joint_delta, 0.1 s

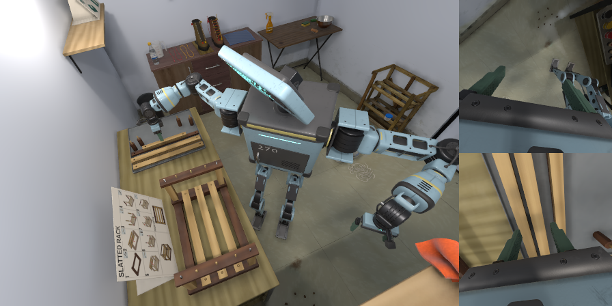R joints 102 127 -101 86 93 -76 3, 60 -753 149, 0 1 -100, -71 -71 -1, 55. L joints 116 101 -116 134 -103 80 -145, 261 435 135, 0 0 -100, 0 -100 0, 110. Torso joints 483. Base. Camera 728 93 1084, -56 -31 -77, -38 92 -9

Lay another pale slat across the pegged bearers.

R515487450485499538497500 L500499500500500500501500 B500500500
